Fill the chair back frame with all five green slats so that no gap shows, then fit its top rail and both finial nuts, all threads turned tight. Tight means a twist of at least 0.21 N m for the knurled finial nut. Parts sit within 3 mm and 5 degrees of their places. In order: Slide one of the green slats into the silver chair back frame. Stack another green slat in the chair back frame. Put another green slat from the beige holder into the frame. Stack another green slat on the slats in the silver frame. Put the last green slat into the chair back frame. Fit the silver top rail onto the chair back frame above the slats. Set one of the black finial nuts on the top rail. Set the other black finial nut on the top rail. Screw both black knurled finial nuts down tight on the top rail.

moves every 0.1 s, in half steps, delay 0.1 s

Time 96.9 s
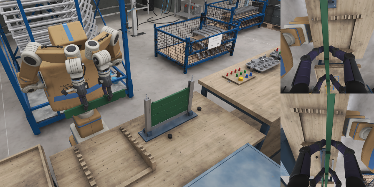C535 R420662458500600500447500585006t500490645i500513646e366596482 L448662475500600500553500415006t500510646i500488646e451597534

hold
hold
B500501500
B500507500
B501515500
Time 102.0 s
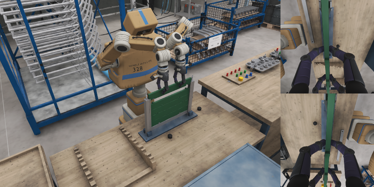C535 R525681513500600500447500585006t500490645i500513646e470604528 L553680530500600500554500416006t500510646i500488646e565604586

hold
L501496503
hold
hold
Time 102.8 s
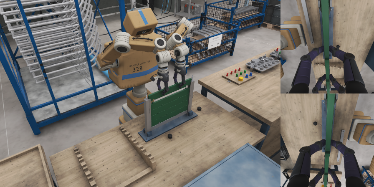C535 R525684513500600500447500585006t500490645i500513646e470605526 L553683530500600500553500415006t500510646i500488646e566606585

R501518503 L498518503
R501516503 L499516502
R501510503 L499510502
hold
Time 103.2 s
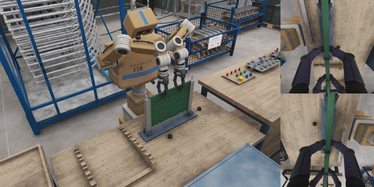C535 R525688513500600500447500585006t500490645i500513646e470607524 L553688530500600500553499415006t500510646i500488646e568608585

hold
Rt500511495i500481491 Lt500488494i500520490
Rt500504499i500493498 Lt500496498i500507497
Rt500499500i500501500 Lt500501500i500499500
R499494502t500497500i500503500 L499492502t500503500i500497500
R499466502t500495500i500504500 L498466503t500505500i500496500
R498434503t500488500i500510500 L500436504t500512500i500489500
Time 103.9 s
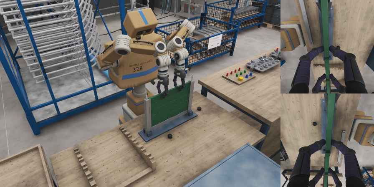C535 R525685512500600500447500585013t500487646i500517646e470606525 L553685530500600500554499416013t500514646i500484647e567606585

R496418507t500490500i500510500 L499420506t500510500
R496418511i500505500 L497418510i500495500
R493420512500502500500i500501500 L493418512500502500500
R492426514502502501500i500498500 L492426514502502501500i500501500
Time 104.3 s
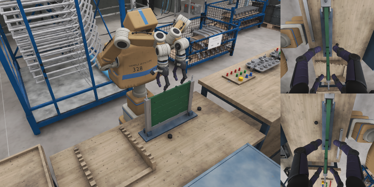C535 R525668514501600499447501585031t500477646i500525646e470599535 L553668531500600499553499415031t500524646i500476647e558599590

R494454510 L494456510502502501500
R499484506 L497484505
hold
hold
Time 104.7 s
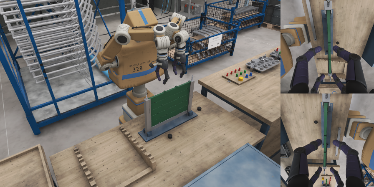C535 R524662515500600500447500585029t500477646i500523646e471597540 L552662532500600500552500415031t500524646i500477647e554598591

R496498502
hold
L500498504
L500500504
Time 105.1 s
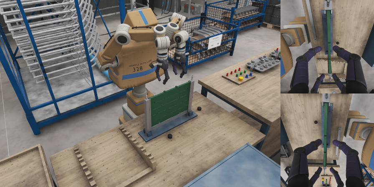C535 R524662515500600500448500585029t500477646i500523646e470597540 L552662532500600500552500415031t500524646i500477647e554598591

L500500504
hold
hold
R474498496t500493500i500506500 L504524540497498505500t500506500i500495500e576492524
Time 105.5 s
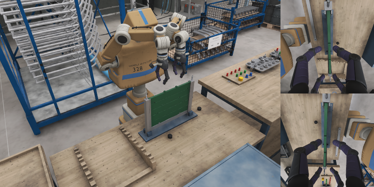C535 R524662515500600500448500585029t500477646i500523646e471597540 L552663532500600500552500415031t500524646i500477647e555598591

R452498490t500492500i500508500 L508548577494498510500t500508500i500492500e643492553
R446498489 L508554591490498513500e655510560
R444498488 L506554592492498514500e632526556
R441498486 L506558592494498515500e620544553
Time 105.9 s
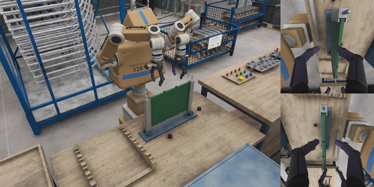C535 R514662512500600500448500585044t500469646i500530646e459594533 L554674549492599493554499416046t500531646i500469647e584599604

R441498486 L505558589494498515500e605552551
R444498485 L507560586495500513500e586550551
R444498488 L507564581496500511500
R443500487 L506576569497500510500
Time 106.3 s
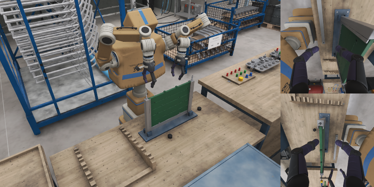C535 R502662508500600500448500585045t500469646i500531646e447592528 L555688567483598487555499416046t500532646i500469647e604609616

R444498485 L503586550498500508500
R442498484 L500596531
R444498485 L499598513501500503500
R444498485 L497600505499500502500e515566460
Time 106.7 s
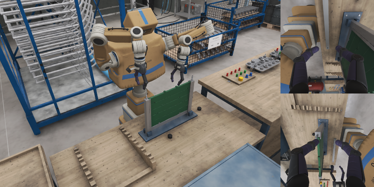C535 R490662505500600500447500585045t500469646i500531646e437592525 L555708574479597486555500416047t500532646i500469647e612623614

R443498487 L498602503e508570458
R443498487 L499600502e506576462
R444498488 L500602500e507584469
R444498485 L500604500e504588474
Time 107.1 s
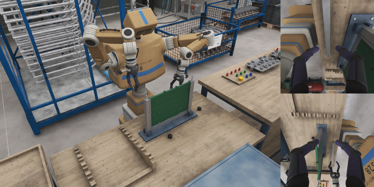C535 R478663501500600500447500585045t500469646i500531646e427592525 L555731574478597486555501417047t500532646i500469647e613639606

R447498487 L501596503e503580483
R466498494 L501558503e501550494
R488498500 L502520501
L500500500
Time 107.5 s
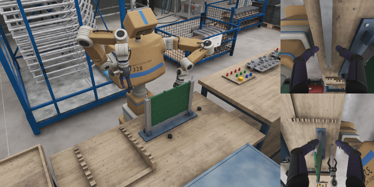C535 R471662499500600500448500585045t500469646i500531646e421592525 L555744574478597486555500417047t500532646i500469647e614650604

hold
hold
hold
L498496499
L499496497
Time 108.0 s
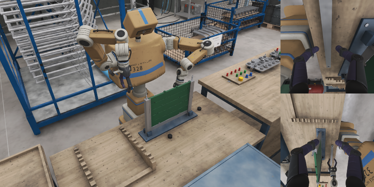C535 R471663499500600500448500585045t500469646i500531646e421592525 L555744574478597486555500417047t500532646i500469647e613650604

hold
hold
hold
L499518502t500495500i500505500
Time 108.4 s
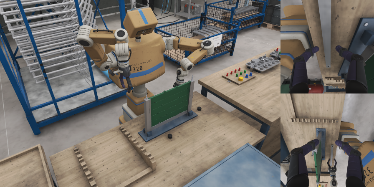C535 R471663499500600500448500585045t500469646i500531646e421592525 L555744574478597485555500417047t500532646i500469647e613650603

L499538502
L499546502t500495500i500506500
L499542502t500495500i500506500
L500526504t500495500i500506500
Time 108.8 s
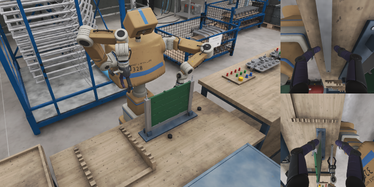C535 R471663499500600500448500585045t500469646i500531646e421592525 L555753574478597486555500416034t500525646i500475647e613658603

Lt500495500i500506500
L499498502t500495500i500506500
Lt500495500i500506500
Lt500499499i500502499
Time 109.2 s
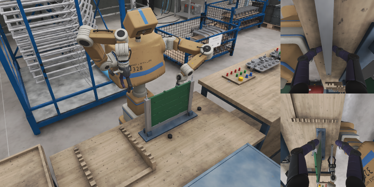C535 R471663499500600500448500585045t500469646i500531646e421592525 L555755574478597486555500417022t500520646i500481647e613659603

Lt500490496i500516494
Lt500480491i500530485
L499492502t500473487i500538478
L500470500i500537479
L498444499i500537479
L499418502
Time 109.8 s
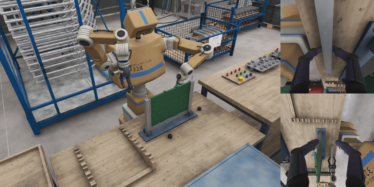C535 R471663499500600500448500585045t500469646i500531646e421592525 L555749574478597485555500417019t500518645i500482646e613655603

Re504502498 L499396502e501416505
L499388502e498408515
L499390502e494412522
L499390502e492414530
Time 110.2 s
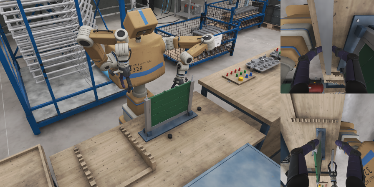C535 R471663499500600500448500585045t500469646i500531646e421593525 L555728574479597485555499417019t500518645i500482646e613637607

L497390501e490418536
L497390501e489426542
L499390502502500501500e488436547
L499388502e487442548
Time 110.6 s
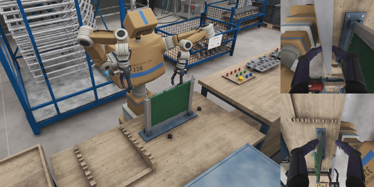C535 R471663499500600500448500585045t500469646i500531646e421593525 L555705574479597485555499417019t500518645i500482646e611621616

L497390501e485446545
L496390495e480450537
L494392487e476454525
L485410463e466460491
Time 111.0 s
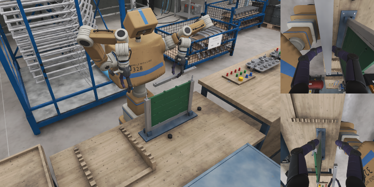C535 R471662499500600500448500585045t500469646i500531646e421593525 L555683573479597485555500417019t500518645i500482646e607610624

L475428436e455462459
L470448417500502500500e446468438
L467464406e441476427
L466472405e435484426
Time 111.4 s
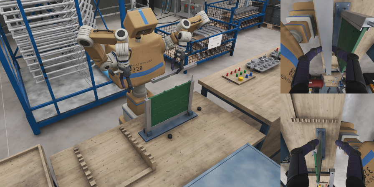C535 R471663499500600500448500585045t500469646i500531646e422593525 L550672556478597487554501416019t500518645i500482646e596603613

L466474405498502499500e428486429
L466472405e422490432
L467472406497502501500e415494435
L469472404e404500438
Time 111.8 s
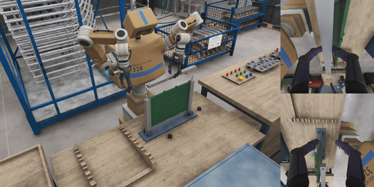C535 R471663499500600500448500585045t500469646i500531646e421593525 L543667535478597488553501415019t500518645i500482646e579600597

L472474411496502500500e401506443
L482480445e433508465
Le477506488
L502494504
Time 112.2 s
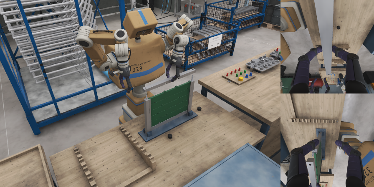C535 R471663498500600500448500585045t500469646i500531646e421593525 L538664522478597487552500415019t500518645i500482646e565601590

hold
hold
hold
L500498504
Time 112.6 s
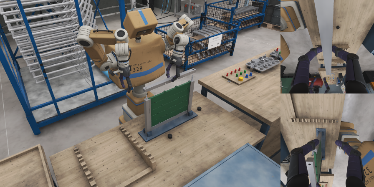C535 R471663499500600500448500585045t500469646i500531646e421593525 L539664522478597486552500415019t500518645i500482646e566601590

hold
hold
L501496505
hold
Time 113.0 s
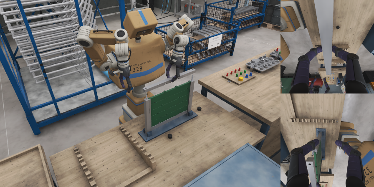C535 R471663499500600500448500585045t500469646i500531646e421593525 L539664522478597486552500415019t500518645i500482646e566601590

hold
L502512501502500501500
L503526499
L503524499
L502512504
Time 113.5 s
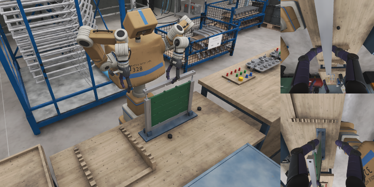C535 R471663499500600500448500585045t500469646i500531646e421593525 L539668522478597487552501415019t500518645i500482646e568604588

L501508505
L501508505
L500504504
hold
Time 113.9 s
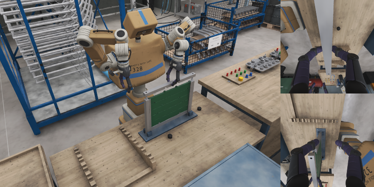C535 R471663499500600500448500585045t500469646i500531646e421593525 L539671522478597487552501415019t500518645i500482646e569605588

hold
hold
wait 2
L503492507
hold
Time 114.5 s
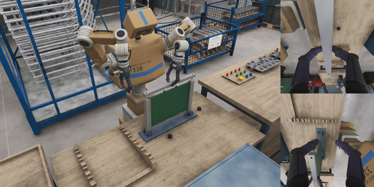C535 R471663499500600500448500585045t500469646i500531646e421593525 L539672522478597487552501415019t500518645i500482646e570605588

hold
hold
L501506503
L501516503
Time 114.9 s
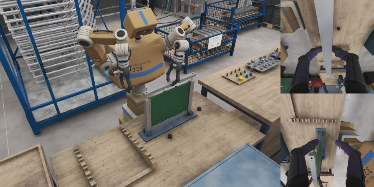C535 R471663499500600500448500585045t500469646i500531646e421593525 L539671522478597487552501415019t500518645i500482646e570605588

L501520505
L501518505
L501518505
L500516504
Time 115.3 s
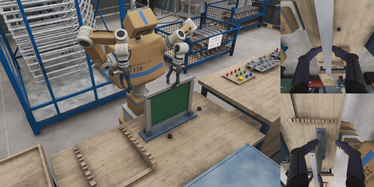C535 R471663499500600500448500585045t500469646i500531646e421593525 L539677522478597487552501415019t500518645i500482646e573608586

L500508504
hold
hold
L502498504t500487495i500521491
Lt500499500i500501500
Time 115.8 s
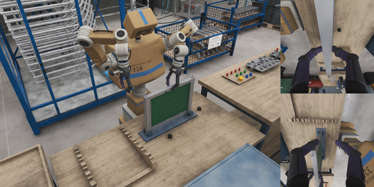C535 R471663499500600500448500585045t500469646i500531646e421593525 L539679522478597487552501415021t500519646i500481647e573608586

Lt500502500i500498500
L502494504t500504500i500496500
L501464505t500510500i500490500
L506436510502500497500t500512500i500488499
L524436530505500491500t500508500i500492500
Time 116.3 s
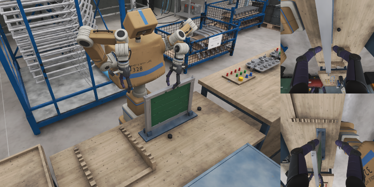C535 R471663499500600500448500585045t500469646i500531646e421593525 L540672522479597487552501415040t500529646i500472647e570605588

L545454553508500486500t500503500i500497500
L562468567510500483500
L567478575512500479500
L567482575513500478500
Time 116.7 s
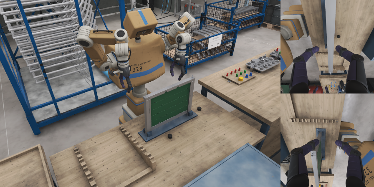C535 R471663499500600500448500585045t500469646i500531646e422593525 L552665535490599494552500415046t500532646i500469647e570597596

L563482570512500479500
L538488546508500486500
hold
hold
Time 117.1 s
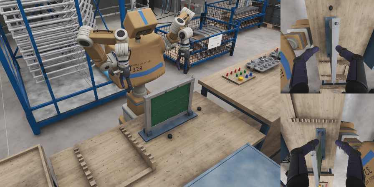C535 R471663499500600500448500585045t500469646i500531646e421593525 L560662545500600499552499415046t500532646i500469647e570593602

hold
hold
hold
L543504518
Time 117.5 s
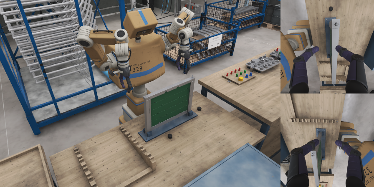C535 R471663499500600500448500585045t500469646i500531646e421593525 L560662545500600500553500415046t500532646i500469647e569593602

L585510532e547498530
L607512538
L603510538
L600510536
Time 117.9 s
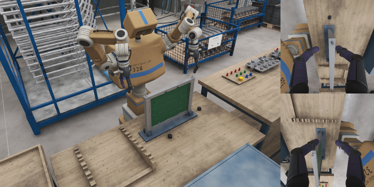C535 R471663499500600500448500585045t500469646i500531646e421593525 L581665552500600500553500415046t500532646i500469647e580593610

L598514535
L587532531
L572554527
L541578517e558544497
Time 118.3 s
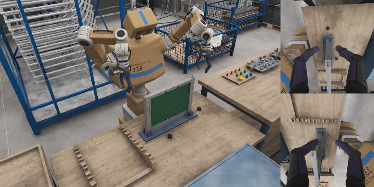C535 R471663499500600500448500585045t500469646i500531646e421593525 L599673558500600500552500415046t500532646i500469647e590597615

L514598508e558554488
L499604502e555564482
L497606501
L499606502e544568477
